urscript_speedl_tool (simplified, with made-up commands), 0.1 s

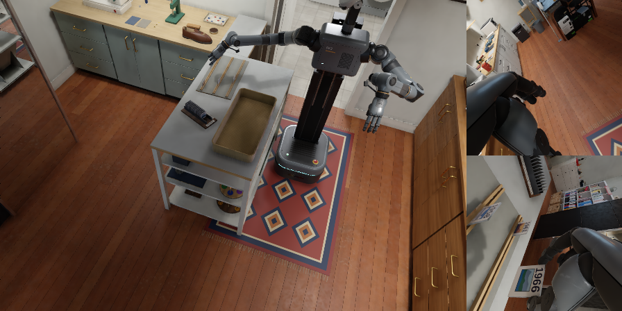R -70 1453 1948, -52 82 24, -50 -7 -87, 29, tips 16 14 123, 26 77 125, 6 43 70, -13 41 63. L 765 1202 1168, 0 100 0, 29 0 96, 96, tips 17 13 122, 29 -106 123, 6 -107 125, -18 -107 121. Base. Camera 1583, 4 79 61, 100 -6 0

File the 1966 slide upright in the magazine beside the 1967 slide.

right: speedl(in_tool([0.094, 0.210, -0.053, 0.13, -0.02, 0.10]), a=5)
right: rq_move(216)
right: set_thumb([0.000, 0.000, 0.000])
right: set_index([0.000, 0.000, 0.000])
right: set_middle([0.000, 0.000, 0.000])
right: set_ring([0.000, 0.000, 0.000])
left: speedl(in_tool([0.000, 0.000, 0.000, 0.00, 0.00, 0.00]), a=5)
left: rq_move(0)
left: set_thumb([0.000, 0.000, 0.000])
left: set_index([0.000, 0.000, 0.000])
left: set_middle([0.000, 0.000, 0.000])
left: set_ring([0.000, 0.000, 0.000])
set_base([0.000, 0.000, 0.00])
